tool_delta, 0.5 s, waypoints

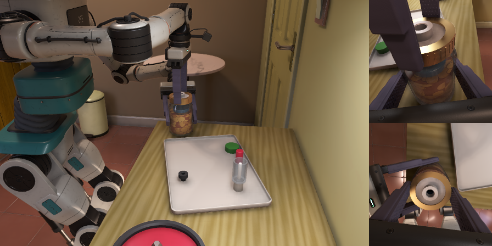R -17 347 925, 0 100 0, -21 0 -98, 76. L -15 432 912, 10 47 -88, -99 0 -11, 83. Camera 481, 0 44 90, 100 1 0

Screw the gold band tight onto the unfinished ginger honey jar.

R501500500500501552492 L500501500500500500490
